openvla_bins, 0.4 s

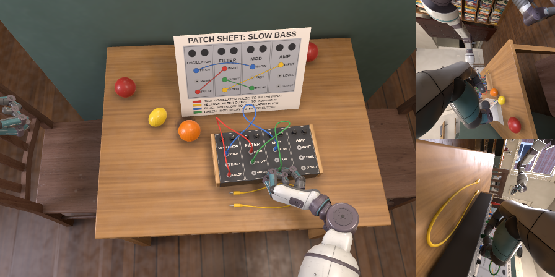R 223 93 1115, -11 -70 71, -99 8 -8, 0, tips 23 44 133, 27 67 136, 9 56 78. L -515 -75 994, 60 -23 77, -63 -73 27, 12, tips 24 -35 133, 26 -81 135, 9 -55 93. Base. Camera 1154, 0 -35 -94

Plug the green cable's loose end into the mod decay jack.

128 126 124 128 128 128 1 128 126 130 127 130 131 128 128 128 128 128 128 128 128 128 26 128 128 128 128 128 128 128 128 128 128 128 128
